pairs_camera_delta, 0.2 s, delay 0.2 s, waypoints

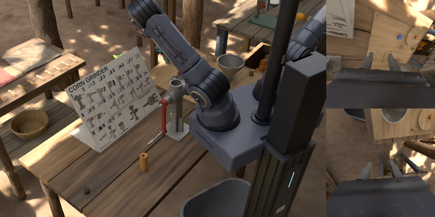R 532 -479 1671, 1 77 64, -77 -40 49, 52. L 32 -237 1603, 22 55 80, 43 -80 43, 43. Base. Camera 1856, -1 -77 -64

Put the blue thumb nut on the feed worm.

R: rotation rx=-0.1 ry=+0.0 rz=+0.1 | L: position x=+45 y=-25 z=+113 rotation rx=-6.7 ry=+3.1 rz=+15.9 | base forward=+0 left=+0 turn_left=+0.0
